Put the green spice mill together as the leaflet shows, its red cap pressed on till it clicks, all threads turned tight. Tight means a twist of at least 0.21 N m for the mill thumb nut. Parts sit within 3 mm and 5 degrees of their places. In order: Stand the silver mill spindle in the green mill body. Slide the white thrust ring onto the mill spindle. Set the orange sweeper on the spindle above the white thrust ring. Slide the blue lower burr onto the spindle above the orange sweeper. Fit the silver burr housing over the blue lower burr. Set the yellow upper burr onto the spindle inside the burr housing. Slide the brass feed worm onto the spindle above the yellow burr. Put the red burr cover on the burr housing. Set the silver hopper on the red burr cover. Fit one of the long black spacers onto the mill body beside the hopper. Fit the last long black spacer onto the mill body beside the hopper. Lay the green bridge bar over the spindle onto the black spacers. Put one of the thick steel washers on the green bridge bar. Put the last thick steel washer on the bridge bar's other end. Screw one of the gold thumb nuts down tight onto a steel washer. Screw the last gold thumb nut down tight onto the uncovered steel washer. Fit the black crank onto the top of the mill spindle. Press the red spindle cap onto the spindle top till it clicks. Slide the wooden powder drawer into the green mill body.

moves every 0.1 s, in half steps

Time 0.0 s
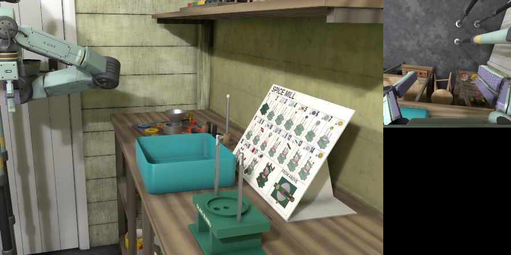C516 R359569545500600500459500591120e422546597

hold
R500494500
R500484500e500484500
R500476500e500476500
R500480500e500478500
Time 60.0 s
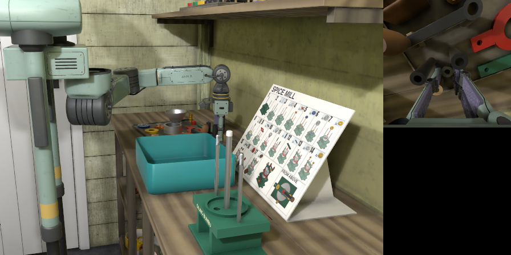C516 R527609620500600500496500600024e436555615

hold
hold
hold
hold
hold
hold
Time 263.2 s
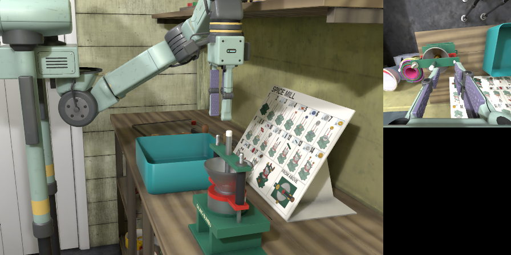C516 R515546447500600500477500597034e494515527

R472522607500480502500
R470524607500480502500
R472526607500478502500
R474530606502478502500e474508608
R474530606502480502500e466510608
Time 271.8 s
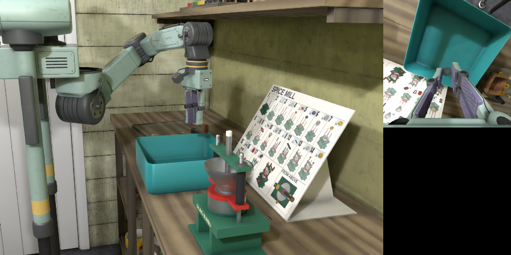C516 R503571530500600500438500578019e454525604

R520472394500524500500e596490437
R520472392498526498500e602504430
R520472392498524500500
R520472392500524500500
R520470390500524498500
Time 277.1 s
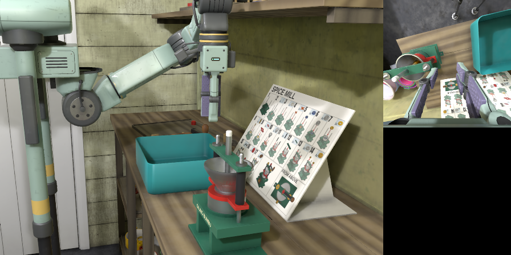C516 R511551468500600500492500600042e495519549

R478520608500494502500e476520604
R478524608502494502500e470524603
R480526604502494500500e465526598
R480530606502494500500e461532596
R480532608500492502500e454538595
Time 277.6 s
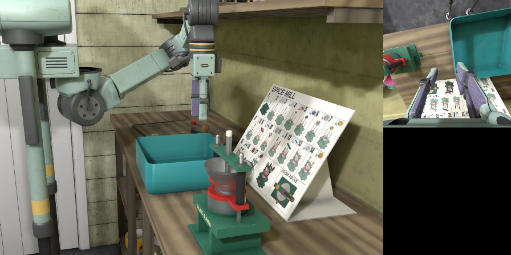C516 R505558496501600500487500599042e486526576

R482532603500492502500e446534590
R480532604500494502500e423512589
R480532604502494502500e416512584
R480532604502494502500e409512577
R480534604500494502500e403514572
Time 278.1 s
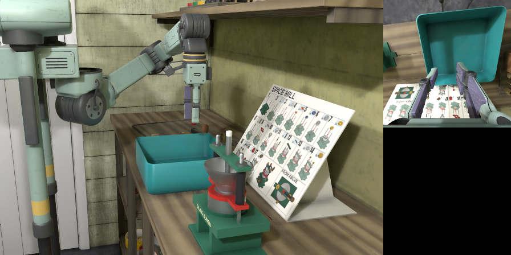C516 R500567523500600500481500598042e466532600

R480532604500494500500e390504565
R479530602502494500500e392504553
R480532604502494502500e397518546
R482532603500494502500e394514537
R482532603500492500500e395510526
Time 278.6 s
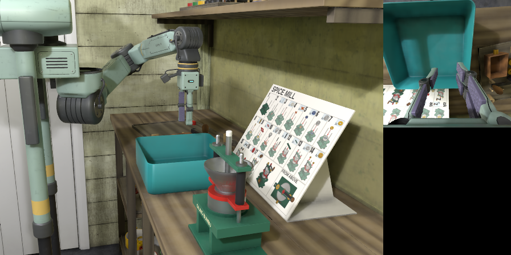C516 R495575551500600499475501597042e437535614

R479530602502492500500e393500516
R479532602502494500500e403508511
R480532606502494500500e416526509
R480532604500494500500e418518503
R482532603500494500500e421502495
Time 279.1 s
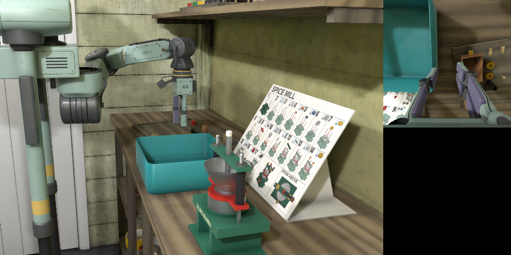C516 R490584578500600499469501595042e412539618

R481530601502494500500e433510495
R480528606502492500500e445524497
R480526604502492500500e453530498
R480526604502494500500e461528497
R482524591502496500500e473524498
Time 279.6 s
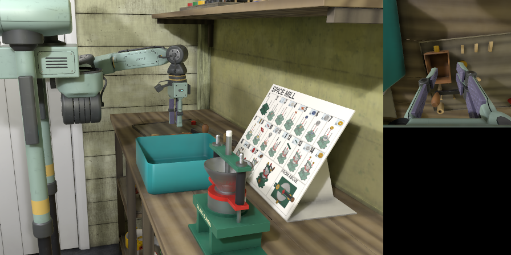C516 R485591606500600499464501593042e397545617

R484522579502494500500e477518497
R491526552e490518499
R496532527e494518501
R499528510e500514502
R500518502e498506500
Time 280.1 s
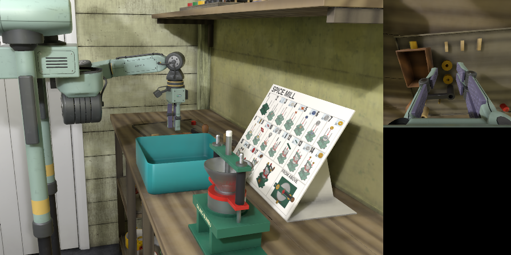C516 R483598616500600500462500592042e393550617

R502510498
hold
R500500500
R500500500
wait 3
R500516500
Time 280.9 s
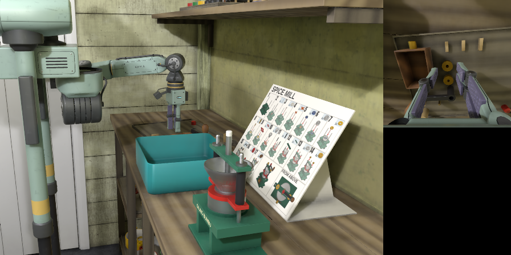C516 R483599615500600500462500592042e393550617

R500532500
R500540498
R500538498
R500528500
R498518500
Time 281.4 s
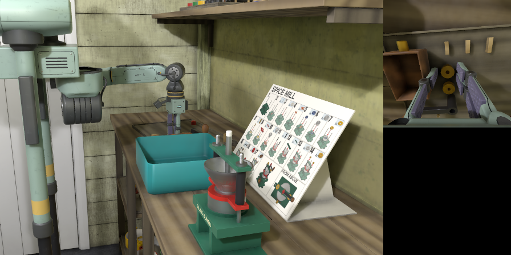C516 R483608615500600500462500592042e393555617

R500508500
R500504500
R500502500
hold
R500500500500500500476
hold
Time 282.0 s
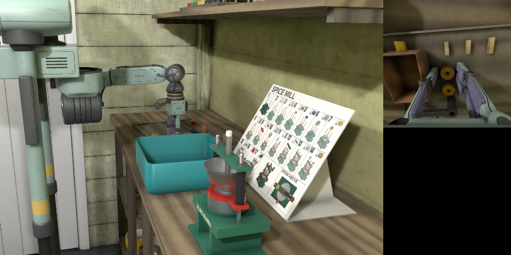C516 R483609615500600500462500592042e392556617

hold
hold
hold
hold
hold
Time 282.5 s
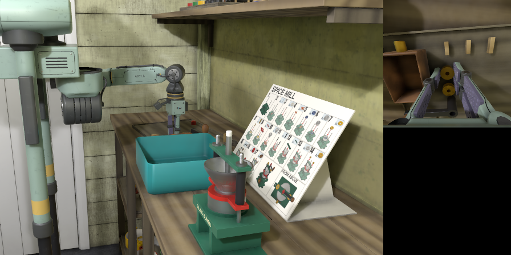C516 R483609615500600500462500592028e393556617

hold
hold
hold
R500482500
R500460498e502474498
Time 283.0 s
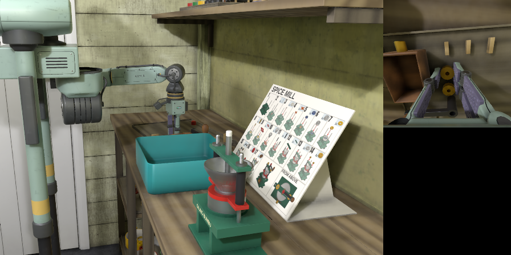C516 R483608615500600500462500592027e393556617

R501436496e506460497
R500424488500498502500e506458497
R503432465500494500500e514464498
R506452441500490500500e514468498
R509468416498488500500e520466497
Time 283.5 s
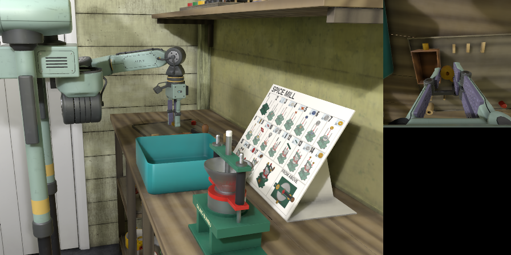C516 R483592608500600501458500591027e395546616

R511472402498486500500
R512474393500484500500
R514472391500482500500
R516472391498482500500e548452496
R514470395498484500500e551448491
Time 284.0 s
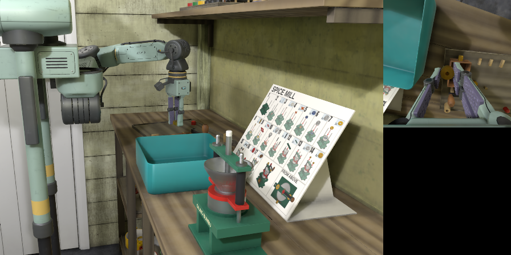C516 R486585581500600501445499584027e404536616

R514468395498484500500e557448488
R516468395498484500500e572466492
R518468395498484500500e584478495
R520468392498484500500e596488493
R518468397498484500500e599488487
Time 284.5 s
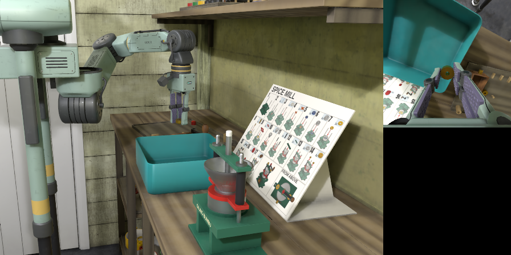C516 R490576554499600501434499575027e424526613

R520468394498484498500e608494479
R520468394498482498500e604482466
R520468396498482500500e605482458
R520466396498484500500e610488449
R522468396500484500500e609492441
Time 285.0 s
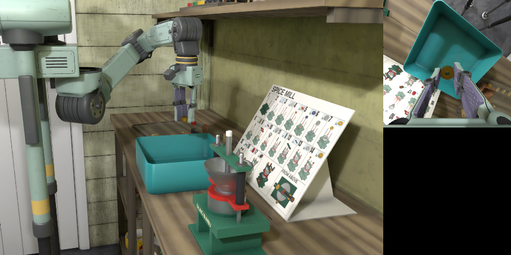C516 R496567526499600500423499564027e453522603

R525468398500484500500e604494433
R525468398498484498500e601498424
R524468396498484498500e590494419
R523470400500484498500e571480414
R525468398500484498500e568486408
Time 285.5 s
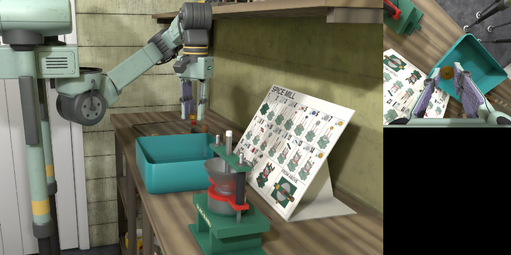C516 R502559499499600501415499552027e477519582

R527468398498482498500e558484405
R529470397498482500500e547480403
R529470399500484500500e547492399
R529470399500484498500e540496396
R531472399500484498500
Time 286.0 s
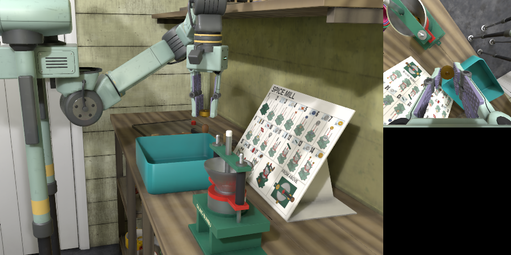C516 R509551471499600501408499538027e491516555

R532472397498484498500
R533474399498484498500
R535478398500484498500
R535482398500484498500e495492388
R536486396498482498500
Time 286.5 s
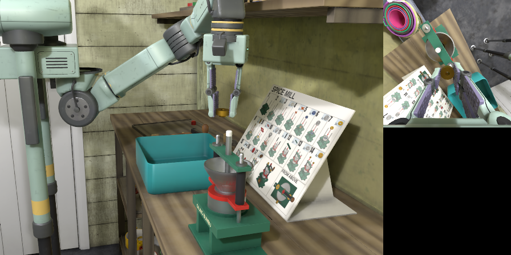C516 R517544444498600501403498524027e493513525

R535490402497484496500
R531502417499486496500
R525512434500488498500
R519526459
R511536480
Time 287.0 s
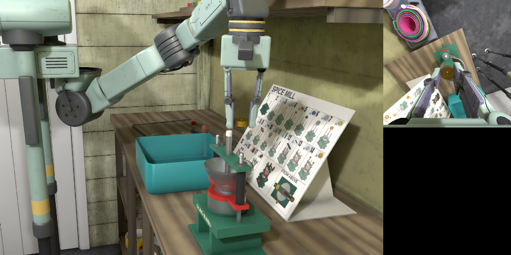C516 R523546424499600501401499512027e490518500

R508532497
R502518502e504500514
R500510502
R500506500
hold
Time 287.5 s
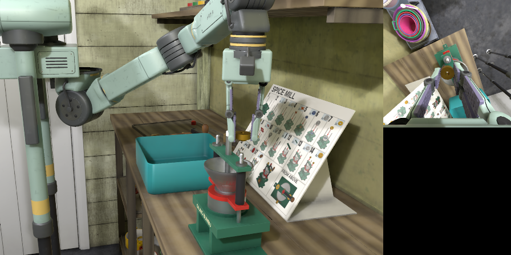C516 R524551423500600500401500512027e491519502

hold
hold
R500498500500498500500
hold
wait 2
R501508490
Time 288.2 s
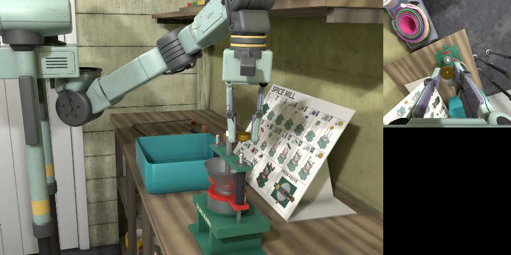C516 R524551423500600500401500511027e491519502

R499518480
R499522480
R500518488
R501516494
R500514498
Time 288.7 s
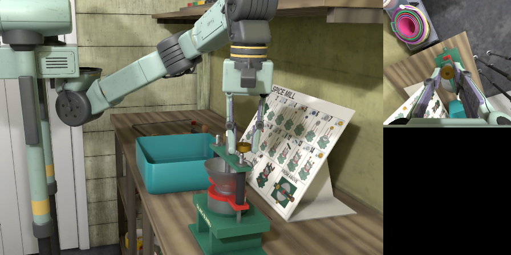C516 R524556419500600500401500511027e491521499

R500510500
R500508500
hold
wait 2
R500496502
R501484506
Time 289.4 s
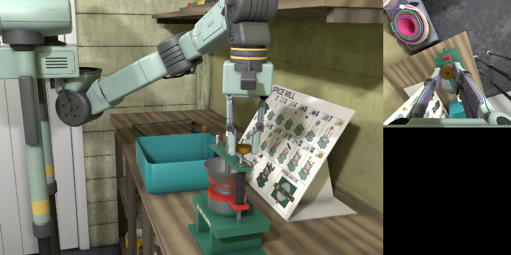C516 R524556419500600500401500511027e492522499

R500476512
R498478518
R500484516
R502490512
hold
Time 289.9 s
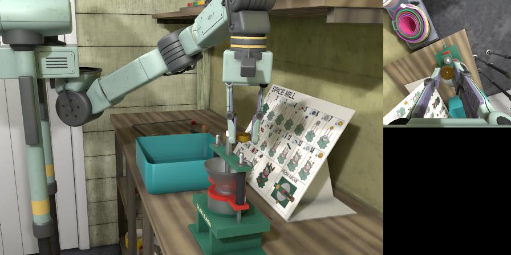C516 R524551423500600500401500511027e492520502

R500498502
hold
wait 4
R499508490
R497516480
R497520480
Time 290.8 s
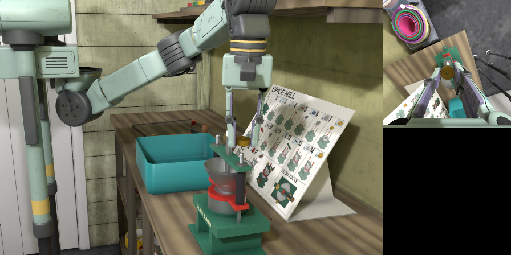C516 R524553421499600500401499511027e491521500

R498518488
R499516494
R500514498e501498506
R500510500
R500506500
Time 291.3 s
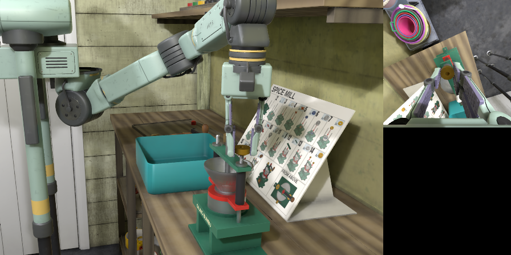C516 R524557419500600500401500511027e492521500

hold
hold
hold
R500504500
R500510500
R500512500
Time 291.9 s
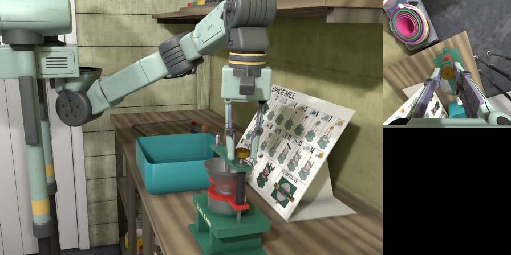C516 R524558419500600500401500511027e492522500

R500510500500506500500
R500506500500536500500
R500502500500572500500
R500500500500596500500e504510499
R500498498498606500500
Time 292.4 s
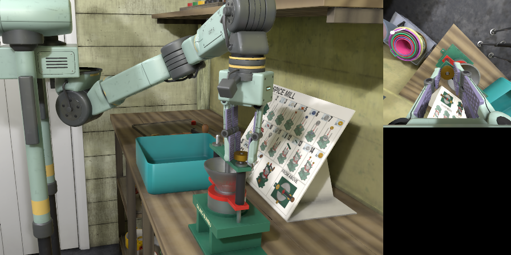C516 R524560419500600500421500561027e494524500

R500498498498610500500e504508499
R500498500500610500500
R500498500500610500500
R500498500500610500500e502508500
R500498500500612500500
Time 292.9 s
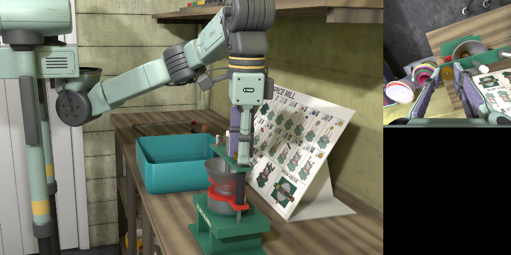C516 R524560419500600500509500600027e495527500

R500498500500610500500e502506500
R500498500500614500500
R500498502500610500500e502506500
R502498502500612500500
R502498502500610500500e502506500
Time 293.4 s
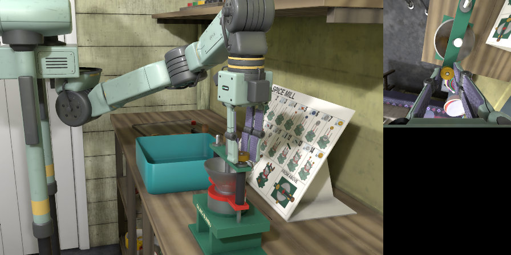C516 R523560419500600500590500543027e495529499

R502498502500610500500
R502498502500610500500e502504500
R502498500500614500500
R502498500500612500500
R504498499500612500500e500504498
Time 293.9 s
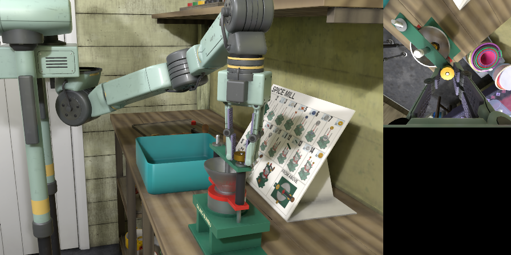C516 R523560419500600500584500446027e496531499

R504498499500614500500
R504498499500610500500
R504498499500610500500e499504496
R504498499500610500500
R504498497500610500500e497500496
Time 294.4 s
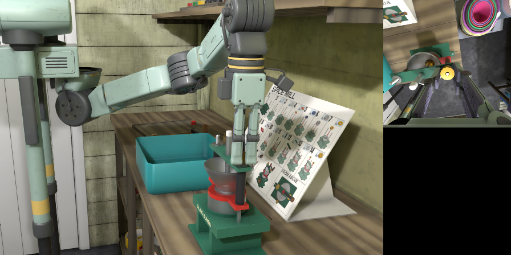C516 R523560420500600500499500400027e497533499

R502498498500614500500
R502498498498610500500
R502498498498602500500e500500500
R502498498498588498510
R502498498498554498509
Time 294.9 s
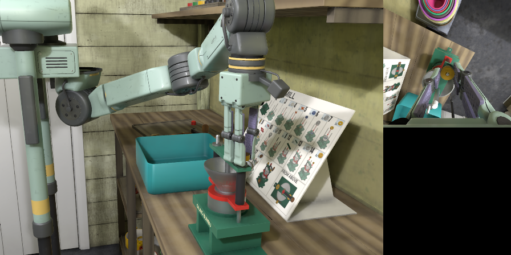C516 R524560420500600500422500437030e497534498

R500498498500510500500
R498500498500464500500
R500500500500426500500e498496502
R500500500500402500500
R500500500500394500500e498494502
